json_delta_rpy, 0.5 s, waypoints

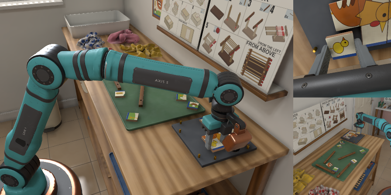R 636 -596 50, 0 1 -100, 96 -28 0, 48. Camera 69 -945 646, 51 67 -55, 80 -61 0

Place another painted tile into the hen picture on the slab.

{"arm": {"position": {"x": 0.2, "y": -2.0, "z": -11.8}, "rotation": {"roll": -0.2, "pitch": 0.0, "yaw": 0.0}, "grip": 0.41}}
